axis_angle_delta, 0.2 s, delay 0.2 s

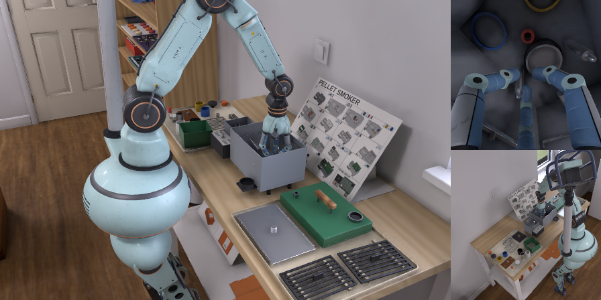R 408 -71 87, 1 0 -100, -43 90 0, 22, tips 0 -18 146, 16 9 146, -17 10 147. Base. Camera -236 -1088 786, 36 79 -50, 91 -41 -1

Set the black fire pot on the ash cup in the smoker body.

position: -0.4 1.4 8.6; rotation: 0.10 0.10 -0.99 2.5; gripper: 2.1; thumb: 0.0 0.0 0.0; index: -0.1 0.0 0.0; middle: 0.1 -0.2 0.0
base: 0.0 0.0 0.0
